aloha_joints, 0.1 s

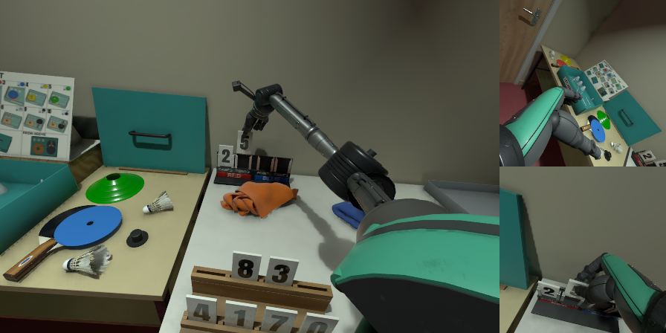R joints 79 55 -46 54 49 -66 51, 667 -564 223, 28 19 -94, 61 -80 2, 1, tips 15 38 125, 25 52 126, 7 55 125, -10 42 59, -21 40 54. L joints 13 25 44 123 77 -83 57, 454 356 319, 42 -88 -22, -89 -45 10, 96, tips 15 12 123, 21 -106 124, 4 -106 125, -13 -107 122, -28 -104 102. Torso joints 244. Base. Head -42 26. Camera 125 -62 519, 61 -61 -51, -67 -74 8
[0.233, 0.445, 0.775, 2.148, 1.352, -1.440, 0.990, 1.00, 0.015, 0.012, 0.123, 0.021, -0.106, 0.124, 0.004, -0.106, 0.125, -0.013, -0.107, 0.122, -0.028, -0.104, 0.102, 1.371, 0.962, -0.796, 0.934, 0.861, -1.149, 0.887, 0.01, 0.015, 0.038, 0.125, 0.025, 0.052, 0.126, 0.007, 0.055, 0.125, -0.010, 0.042, 0.059, -0.021, 0.040, 0.054, 0.244, 0.000, 0.000, 0.000, -0.740, 0.449]

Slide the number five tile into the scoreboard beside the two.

[0.233, 0.445, 0.775, 2.149, 1.351, -1.440, 0.990, 1.00, 0.015, 0.012, 0.123, 0.021, -0.106, 0.124, 0.004, -0.106, 0.125, -0.013, -0.107, 0.122, -0.028, -0.104, 0.102, 1.381, 0.948, -0.801, 0.908, 0.855, -1.149, 0.874, 0.00, 0.017, 0.046, 0.122, 0.023, 0.048, 0.125, 0.006, 0.051, 0.123, -0.010, 0.041, 0.059, -0.021, 0.040, 0.054, 0.244, 0.000, 0.000, 0.000, -0.740, 0.449]
